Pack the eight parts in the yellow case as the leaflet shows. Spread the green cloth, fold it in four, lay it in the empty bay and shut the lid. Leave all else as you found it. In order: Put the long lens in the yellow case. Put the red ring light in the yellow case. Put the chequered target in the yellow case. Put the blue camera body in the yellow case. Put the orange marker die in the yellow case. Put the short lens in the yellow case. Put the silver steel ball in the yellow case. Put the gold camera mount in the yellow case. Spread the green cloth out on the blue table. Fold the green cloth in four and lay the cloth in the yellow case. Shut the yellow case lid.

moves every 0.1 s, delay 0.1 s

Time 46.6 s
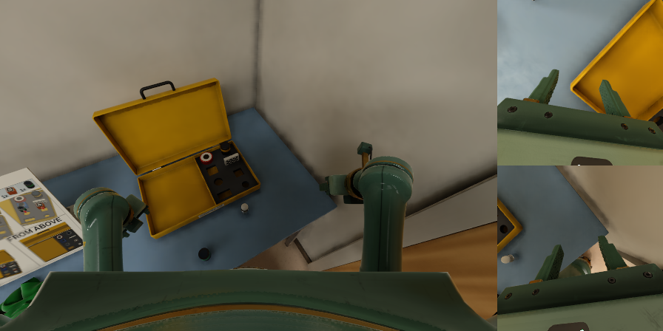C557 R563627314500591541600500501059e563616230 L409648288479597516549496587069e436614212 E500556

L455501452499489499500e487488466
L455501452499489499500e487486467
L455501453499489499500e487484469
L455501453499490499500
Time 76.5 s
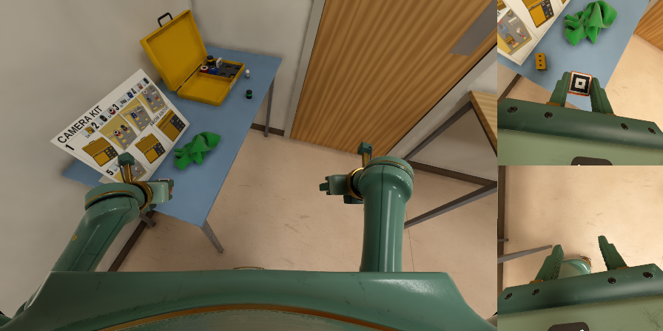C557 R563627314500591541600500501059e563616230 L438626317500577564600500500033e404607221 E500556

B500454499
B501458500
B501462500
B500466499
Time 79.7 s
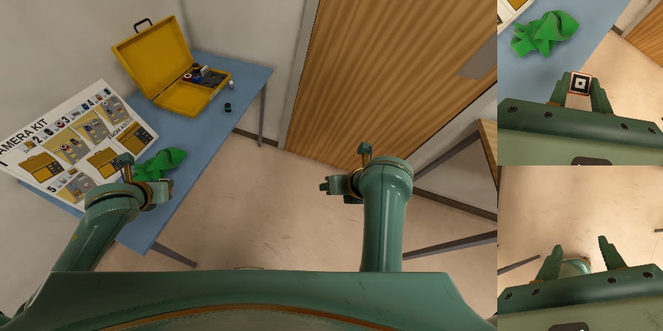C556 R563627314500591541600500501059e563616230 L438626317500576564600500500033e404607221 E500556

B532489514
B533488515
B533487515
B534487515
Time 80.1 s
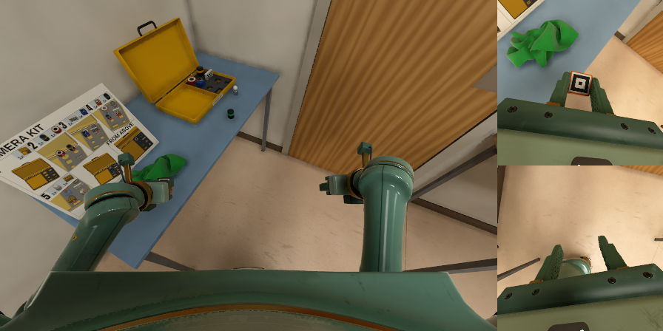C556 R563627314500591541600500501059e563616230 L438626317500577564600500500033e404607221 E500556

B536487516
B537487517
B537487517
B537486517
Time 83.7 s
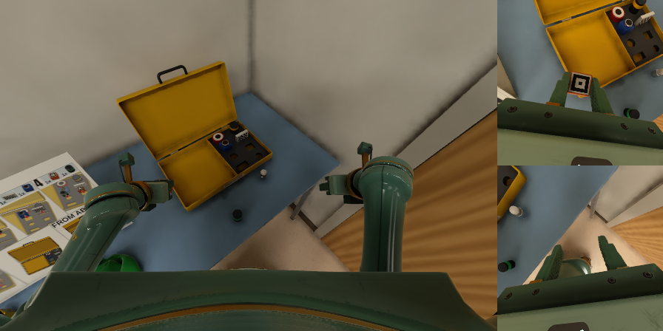C557 R563627314500591541600500501059e563616230 L438626317500577564600500500033e404607221 E500556

B523491510
B522492510
B521492510
B520493509
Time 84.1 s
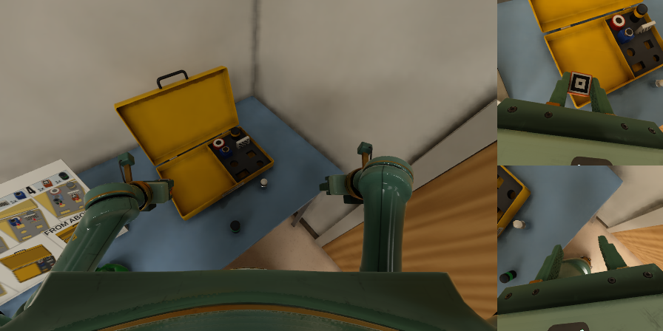C556 R563627314500591541600500501059e563616231 L438626317500577564600500500033e405607222 E500556

B518493508
B516494507
B515495506
B513495506
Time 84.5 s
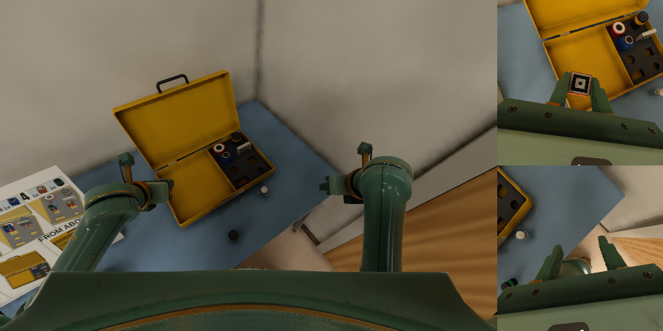C557 R563627314500591541600500501059e563616231 L438626317500577564600500500033e404607222 E500556

B512495506
B510496505
B509497504
B507497503
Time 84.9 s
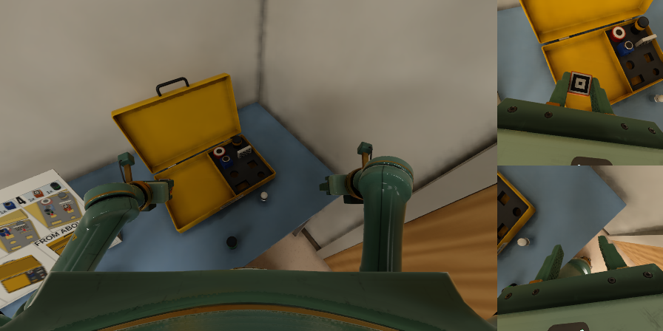C557 R563627314500591541600500501059e563616230 L438626317500577564600500500033e404607221 E500556

B505498502
B504499501
hold
hold
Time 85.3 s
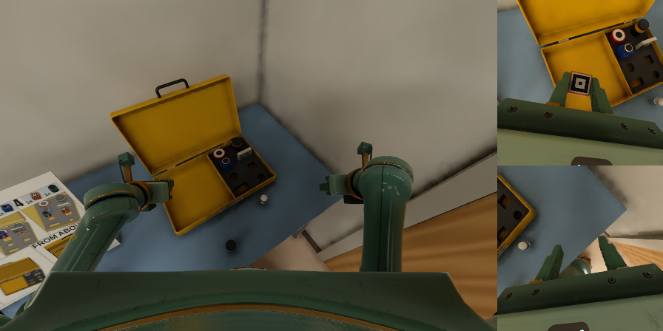C556 R563627314500591541600500501059e563616230 L438626317500577564600500500033e404607221 E500556

hold
L510502506500504500500
L521505514500509500500
L534509523500514500500
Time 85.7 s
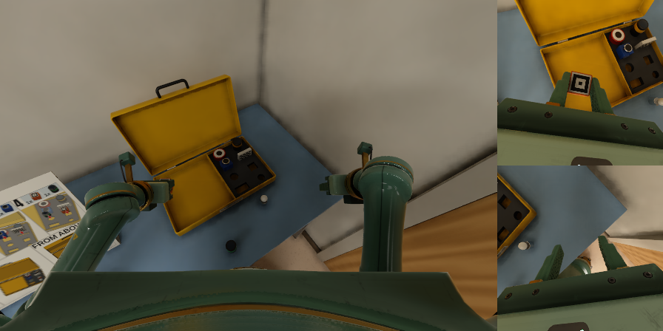C556 R563627314500591541600500501059e563616230 L440627319503577564600500496033e405608225 E500556

L543512528500518500500
L548514531500521499500
L550514532500522499500
L550514532500522499500
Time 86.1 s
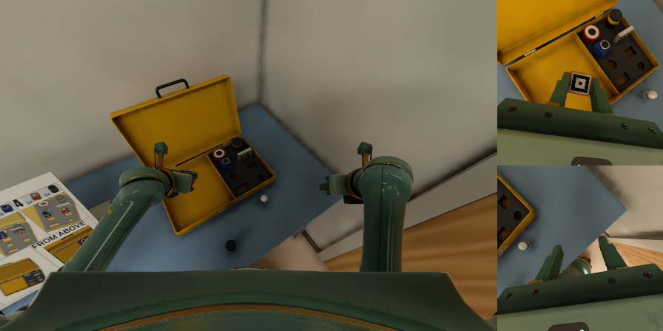C557 R563627314500591541600500501059e563616230 L456632329517577562596500474033e408610237 E500556

L551514532500522499500
L551515532500522500500
L551515532500522500500
L550514532500522499500
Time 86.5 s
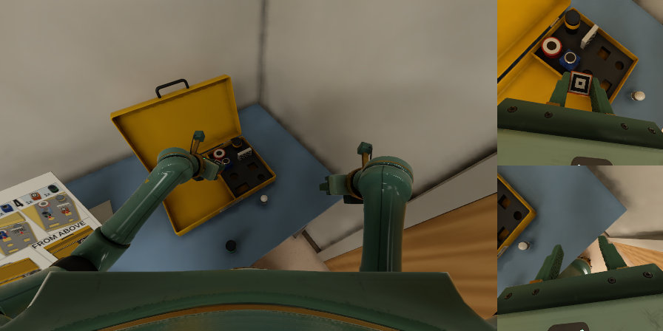C557 R563627314500591541600500501059e563616230 L478638343535577554583500445033e415609256 E500556

L549513531500521499500
L544515527500519499500
L537517522500516500500
L525520515501511500500
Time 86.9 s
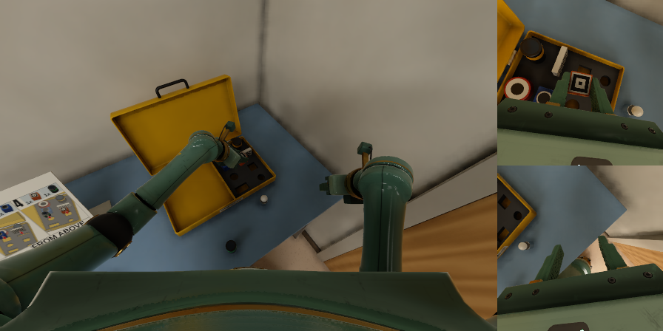C557 R563627314500591541600500501059e563616230 L500646357551577539560500420033e431601278 E500556

L513524508501506500500
L505525503
L501523500
L500514498
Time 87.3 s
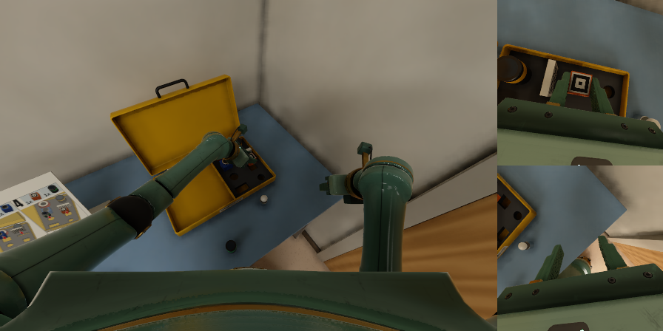C557 R563627314500591541600500501059e563616230 L505656361554577535554501416033e438599281 E500556

hold
hold
L499500500
hold
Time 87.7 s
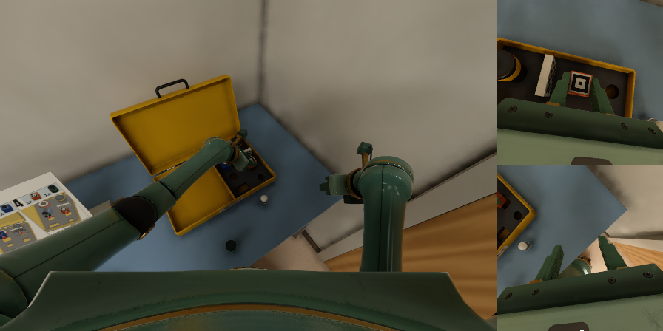C557 R563627314500591541600500501059e563616230 L505658360554576535554501416033e438599281 E500556

hold
hold
L502500498
L504501497
L505502497
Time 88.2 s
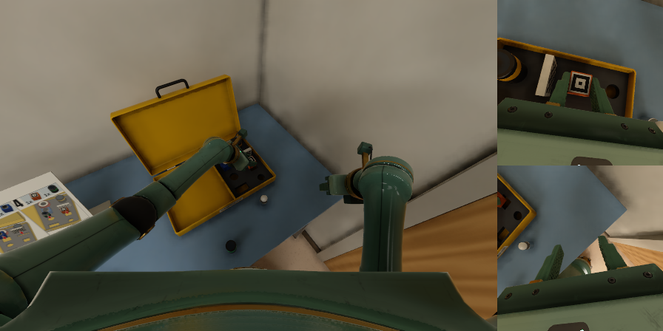C557 R563627314500591541600500501059e563616230 L506659360554577535554501416033e439599280 E500556

L505503497
L503504498
L502504499
L501504500
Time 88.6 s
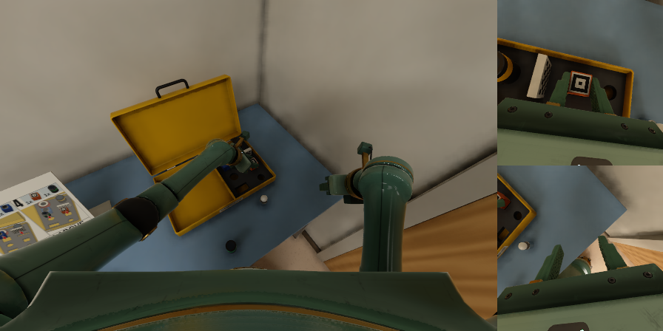C557 R563627314500591541600500501059e563616230 L507660359554577535554501416033e440600280 E500556

L500505500
L500505500
L500506500
L500505500
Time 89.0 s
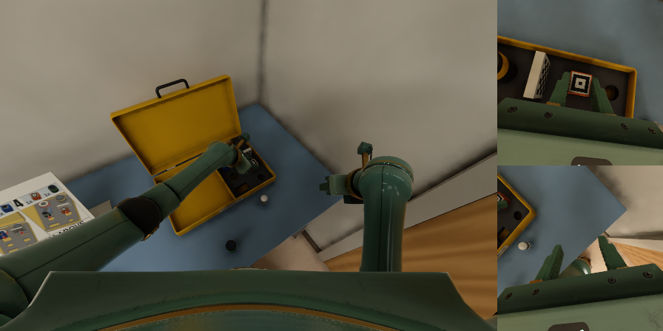C557 R563627314500591541600500501059e563616230 L507663359554577535554501416033e441599280 E500556

L500505500
hold
L500500500500500500500
hold
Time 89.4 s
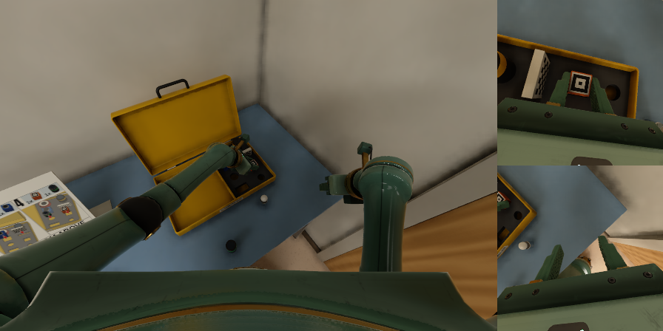C556 R563627314500591541600500501059e563616230 L507663359554576535554501416033e442600281 E500556

hold
hold
hold
hold
L500500500500500500510
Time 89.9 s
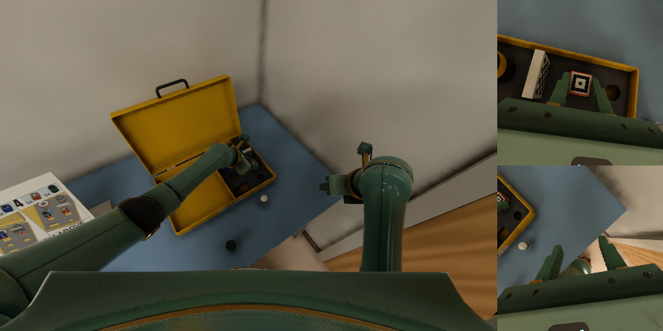C557 R563627314500591541600500501059e563616230 L507663359554576535554500416033e442599281 E500556

L500500500499500500509
hold
hold
hold
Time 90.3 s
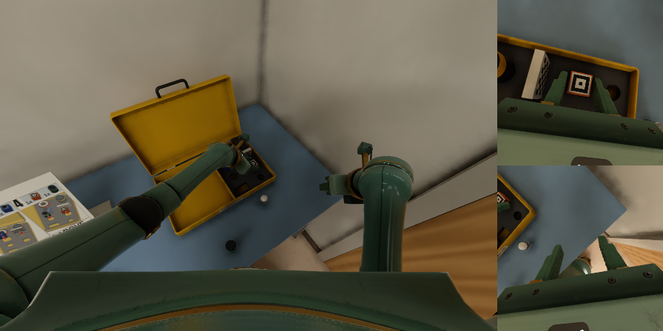C557 R563627314500591541600500501059e563616230 L507663359554576534554500416042e442599281 E500556

L500490499
L501477499
L498469492499499502500
L495466481498499503504
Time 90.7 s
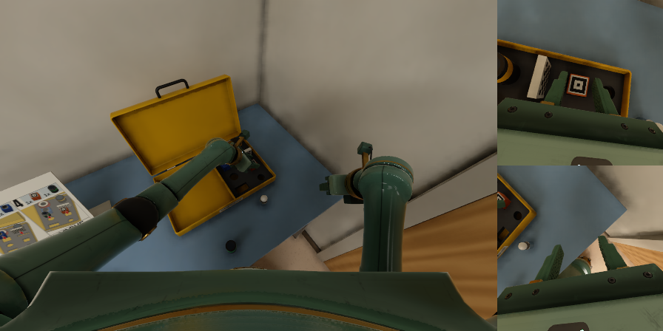C557 R563627314500591541600500501059e563616230 L507657359554577534554500416042e440600280 E500556

L491475464496497505500
L487488448493496508503
L484498438492496510500
L483501435492496510503
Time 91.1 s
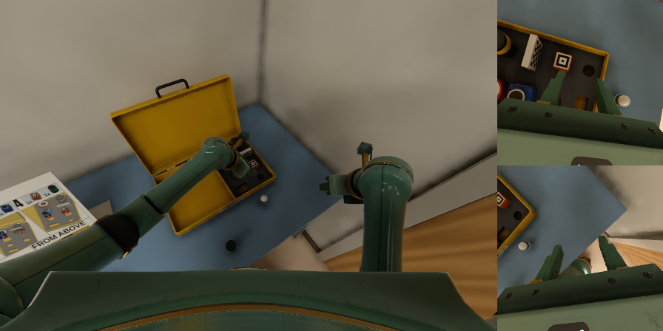C557 R563627314500591541600500501059e563616230 L503648342545584531558499419049e430604273 E500556

L483502434491495510500
L483501435491495510500
L484501435491495510500
L484501434491495510505
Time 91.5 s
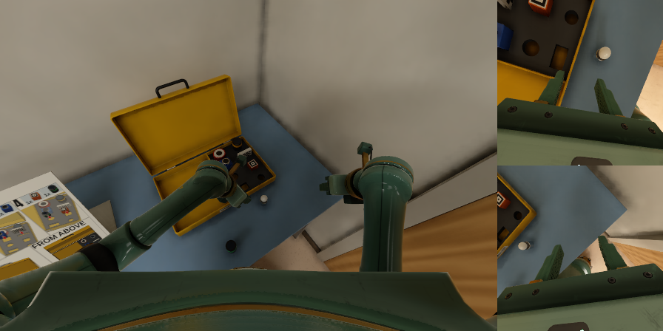C557 R563627314500591541600500501059e563616230 L494648311529593523565499424052e421610256 E500556

L483501436491496510500
L484501440492496510500e500507464
L487501450493496508500
L491501462494497506500
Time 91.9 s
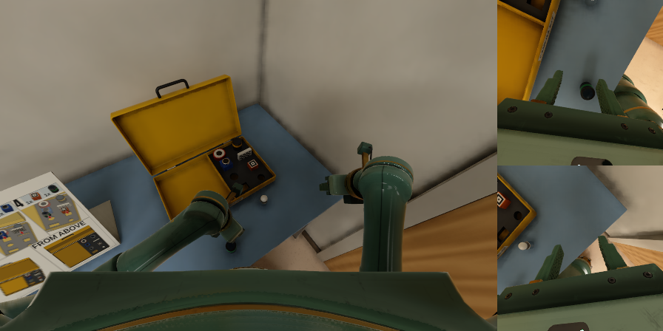C556 R563627314500591541600500501059e563616230 L488648287516598515570500428057e420613241 E500556

L494501477496499504500
L498501491
L500501498
hold
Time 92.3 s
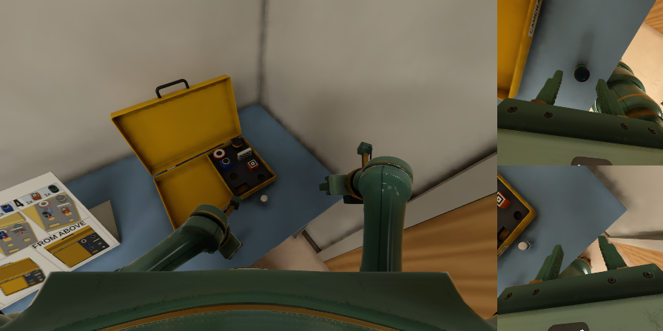C557 R563627314500591541600500501059e563616230 L486649281512598512570500429057e420614237 E500556

hold
hold
L501512498
L502524497
L502529497
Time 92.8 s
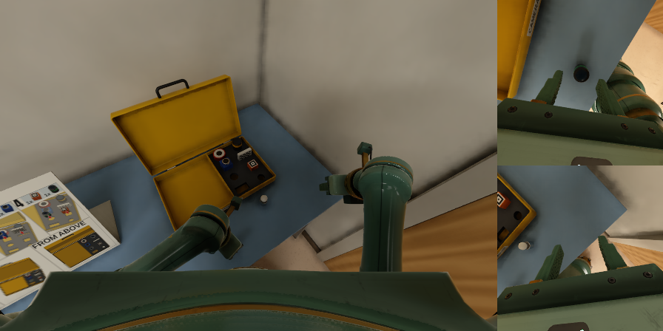C557 R563627314500591541600500501059e563616230 L487651281512599512570500429057e420614237 E500556

L501528498
L501525498
L500521499
L499513499
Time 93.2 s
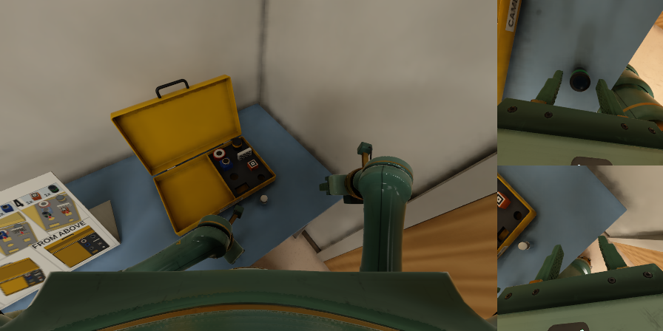C557 R563627314500591541600500501059e563616230 L487663280512599512570500429057e418613237 E500556

hold
L500500500
L500499500501500500460
L500499500501500500460
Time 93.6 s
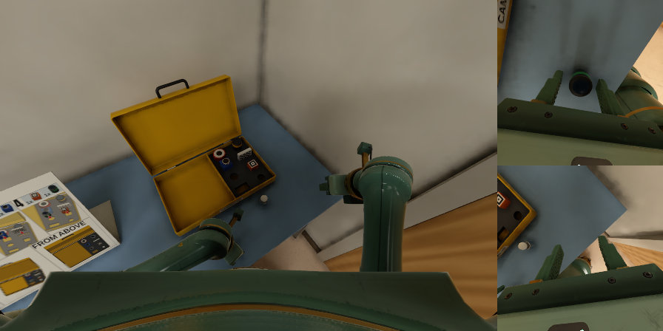C557 R563627314500591541600500501059e563616230 L487666280512599512570500429057e417613237 E500556

L500500500500500500460
L500500500500500500490
L500500500500500500490
L500500500500500500490
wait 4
L501488500
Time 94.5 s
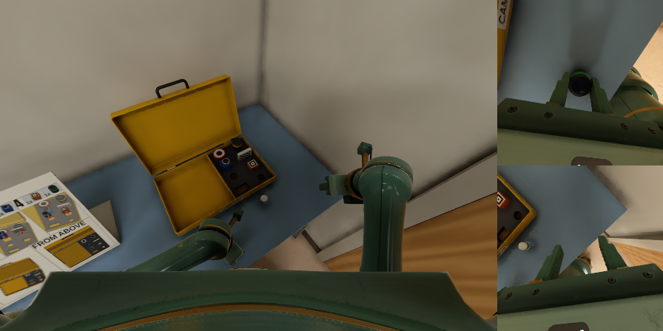C557 R563627314500591541600500501059e563616230 L487666280512599512570500429033e417613237 E500556

L501476502500499500500
L501467509500496500500
L500465519500493500500e516504509
L500474536500487500500e522504519
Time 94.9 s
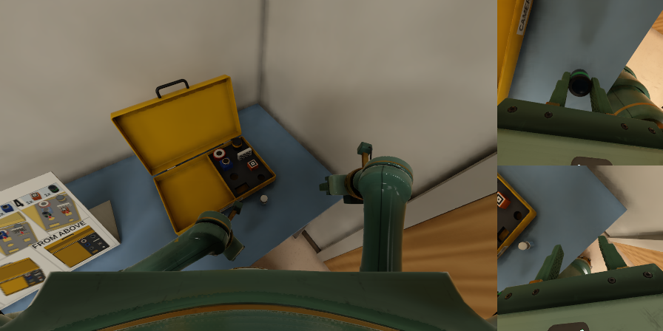C556 R563627314500591541600500501059e563616230 L487656282512598513573500432033e419614237 E500556

L500486551500482501500e527502526
L501493558500479501500
L501495560500479500500
L500496560501479500500
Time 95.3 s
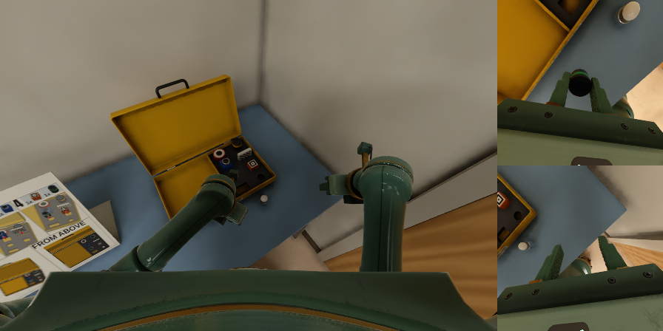C557 R563627314500591541600500501059e563616230 L488650303507599514588500453033e429614247 E500556

L499496560501478500500
L499496560501478500500
L500496558502479499500
L500499553502481500500
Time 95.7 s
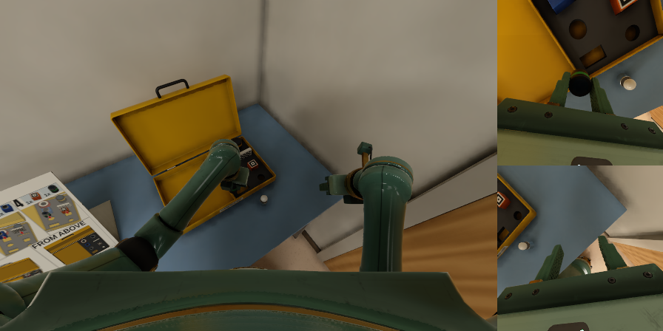C557 R563627314500591541600500501059e563616230 L487649329502599515598500482033e441610262 E500556

L499503546501483500500e512480534
L500512532501488500500e506484525
L500520518502494500500
L499523507502498500500
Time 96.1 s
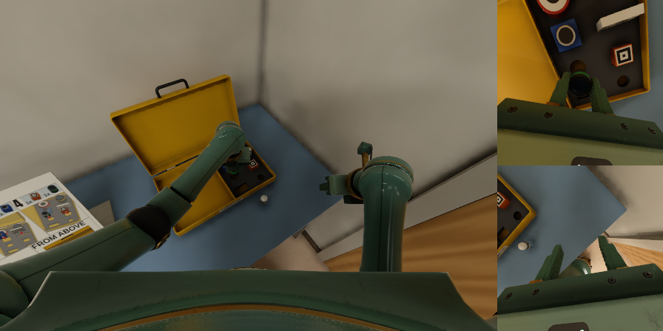C557 R563627314500591541600500501059e563616230 L488652345499599516600501504033e447602276 E500556

L499521502
L499513500
hold
hold
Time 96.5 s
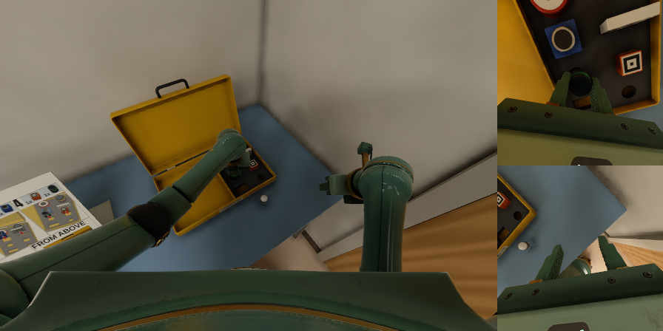C557 R563627314500591541600500501059e563616230 L487659346499598517600500505033e447601277 E500556

hold
L499501499
L498503499
L497504499
L498504500
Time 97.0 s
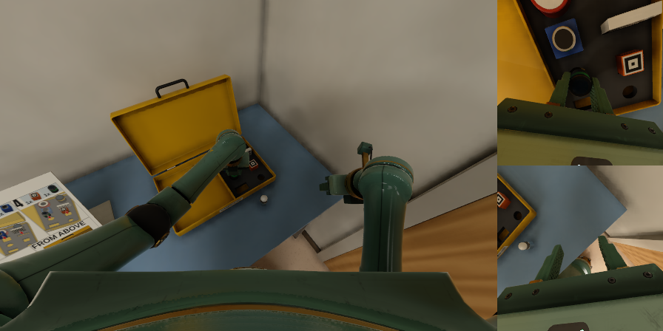C557 R563627314500591541600500501059e563616230 L487660346499598517600500505033e446602277 E500556

L499505500
L500505500
L500505499
L500505499
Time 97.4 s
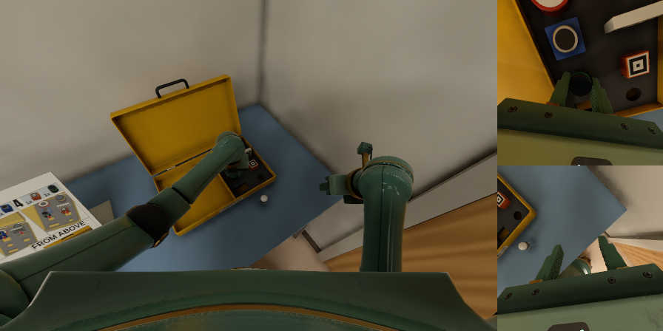C557 R563627314500591541600500501059e563616230 L486662346499599517600501504033e446602277 E500556

L500505500
L500505500
L500504500
hold
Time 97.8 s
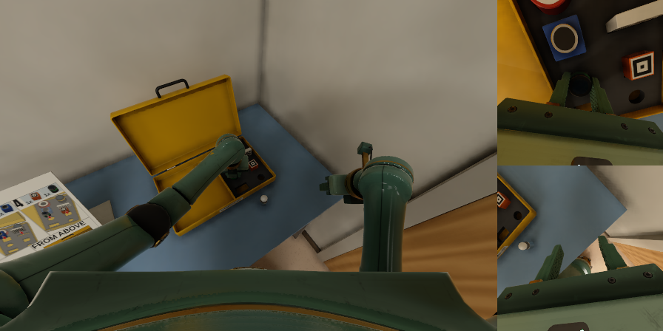C556 R563627314500591541600500501059e563616230 L487665347499598517600500504033e446601278 E500556

L500500500
hold
hold
hold
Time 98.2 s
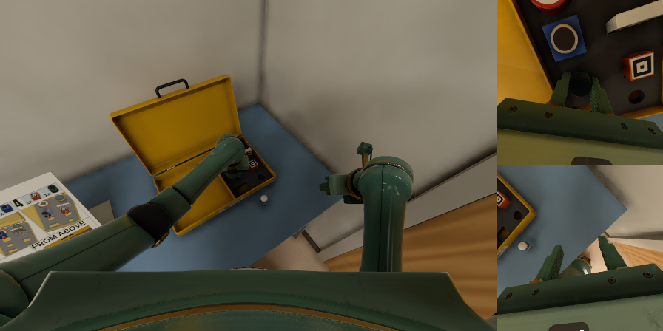C557 R563627314500591541600500501059e563616230 L487664347499598517600500504033e446601277 E500556

hold
hold
R490504501499499500500 L500500499500500500510
R479509503497497500500 L500498499500500500509
R468514505495495499500 L500487500
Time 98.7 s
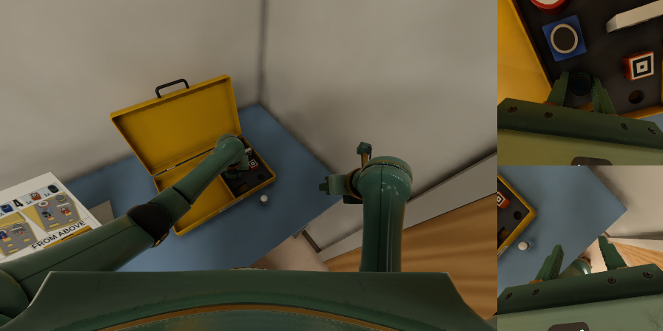C557 R560629314500592540600500502059e561616231 L486664346499598517600500505043e446602277 E500556

R461518506494494499500 L498474499
R454521507493493499500 L493464495501500500500
R451522507493493499500 L485461490502500500505
R450522507493493500500e490498519 L471465481504500500500
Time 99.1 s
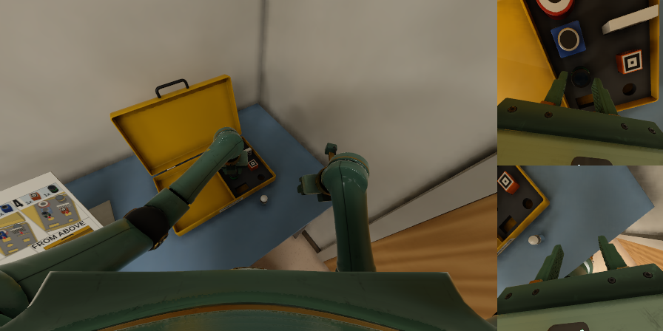C557 R543637317498595531599499511059e554616236 L485653345499598519600500504042e443604274 E500556

R451522507493493500497e494497522 L459471473506501501509
R454521506494493500500e494496523 L452476468507501501500
R458518506494493500496e494496523 L450477467507501501504
R468514504495495500500e495496519 L449478467507501501500e456507461
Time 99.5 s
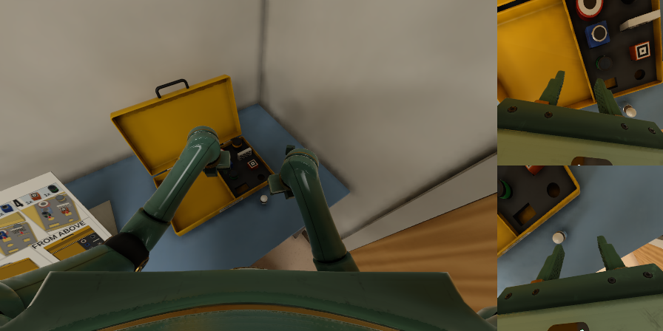C557 R525645320497597522598499520056e552615243 L470642335500596527600499503051e433610262 E500556

R478509503497497500500 L450478468507502501504
R489504502499498501500 L453478468506502501500
R496501500 L457480470506501501500
L465484476505501501500
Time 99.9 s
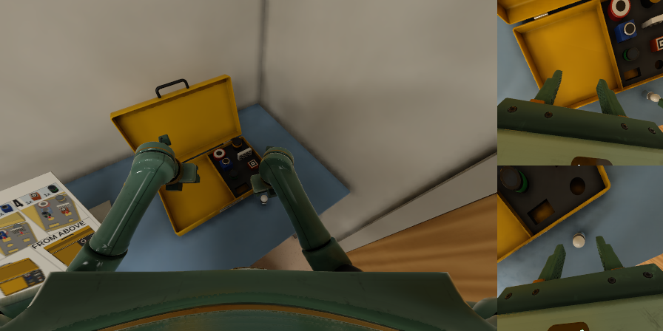C557 R515650321496598517597500525052e549614249 L450632322500593537600499501059e415611245 E500556

L475489484503501500500
L486494492
hold
hold
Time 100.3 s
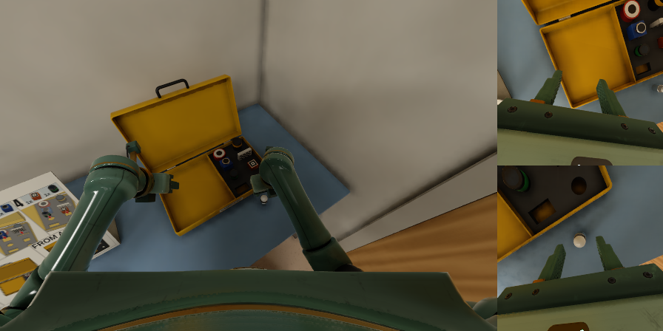C557 R515650321495598517597500525052e550614249 L438627315501591542600499500059e403607235 E500556

hold
R499510498
R498522496
R499527496
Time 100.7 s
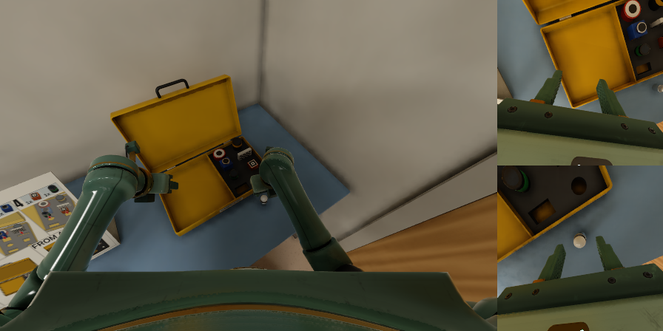C557 R515651321495598517597500525052e550614249 L438627315500591542600500500059e403608236 E500556

R501527498
R500525499500500500500
R500522500
R500513500
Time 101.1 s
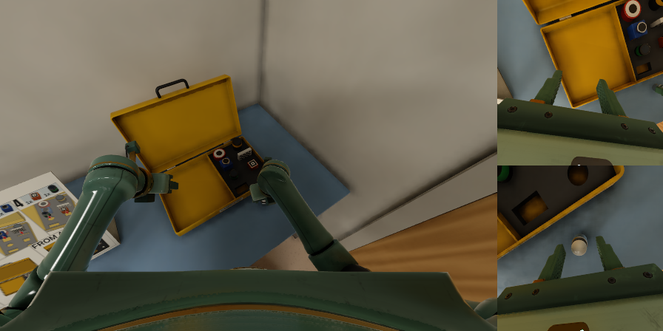C557 R514664320496599517597500525052e555614249 L438627314500591542600500500059e403608236 E500556

hold
hold
R500500499500500500460
R500500500500500500460
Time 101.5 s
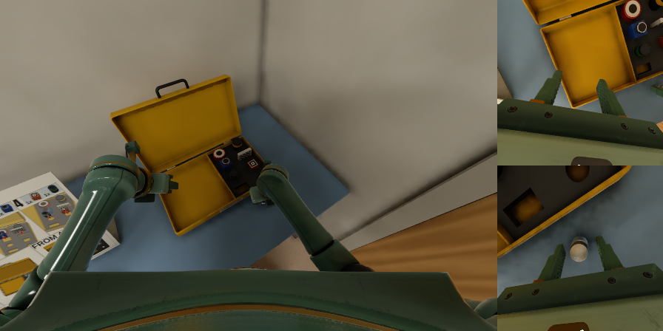C557 R514666320496598517597500525052e555614249 L438627315500591542600500500059e403608236 E500556

R500500500500500500460
R500499500500500500490
R500499500500500500490
R500499500500500500490
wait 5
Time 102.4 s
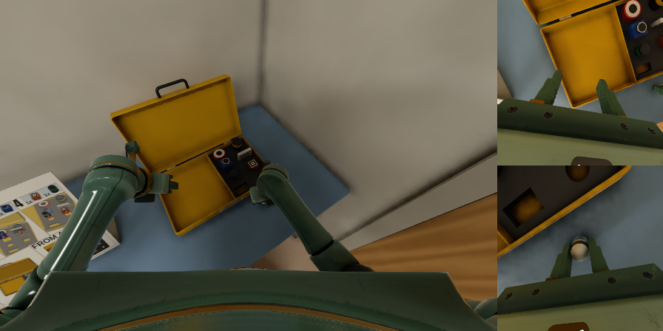C557 R514666320496599517597500525027e555614249 L438627314500591541600500500059e403608236 E500556

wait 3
R500488499
R500476501
R500467507
R499464516500499500500e487495515
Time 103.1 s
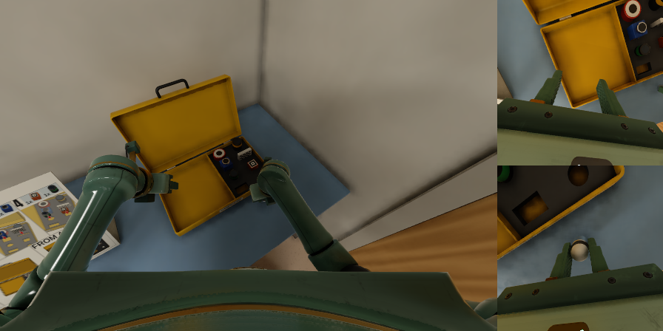C557 R514660321496598517597500525027e554614249 L438627315500591542600500500059e403608236 E500556

R500470531e489490530
R500481544500498500500
R499491547500498500500
R499499541500498500500
